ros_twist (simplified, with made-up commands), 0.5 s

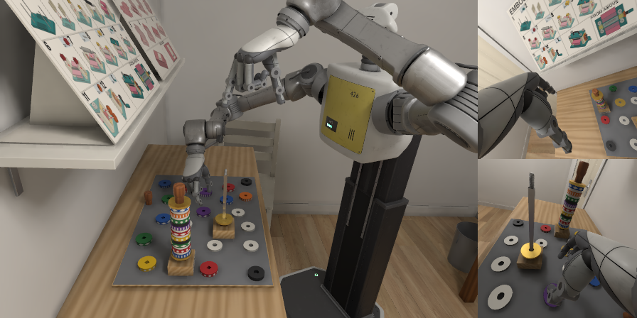R 583 -90 962, -27 19 -94, 67 74 -4, 41, tips 13 12 129, 16 90 131, 7 47 80, -11 44 71. L 588 232 1390, 0 0 -100, -100 0 0, 74, tips 9 10 133, 16 -112 134, 7 -47 80, -11 -43 71. Base. Camera 882 816 1569, -38 -82 -44, -92 40 5

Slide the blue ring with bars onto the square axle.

right_twist: {linear: {x: 0.068, y: -0.218, z: -0.012}, angular: {x: 0.01, y: 0.00, z: 0.05}}
right_gripper: {position: 0.041}
right_thumb: {thumb_x: 0.000, thumb_y: 0.000, thumb_z: 0.000}
right_index: {index_x: 0.000, index_y: 0.000, index_z: 0.000}
right_middle: {middle_x: 0.000, middle_y: 0.000, middle_z: 0.000}
right_ring: {ring_x: 0.000, ring_y: 0.000, ring_z: 0.000}
left_twist: {linear: {x: 0.000, y: -0.001, z: 0.000}, angular: {x: 0.00, y: 0.00, z: 0.00}}
left_gripper: {position: 0.074}
left_thumb: {thumb_x: 0.000, thumb_y: 0.000, thumb_z: 0.000}
left_index: {index_x: 0.000, index_y: 0.000, index_z: 0.000}
left_middle: {middle_x: 0.000, middle_y: 0.000, middle_z: 0.000}
left_ring: {ring_x: 0.000, ring_y: 0.000, ring_z: 0.000}
cmd_vel: {linear: {x: 0.000, y: 0.000}, angular: {z: 0.000}}
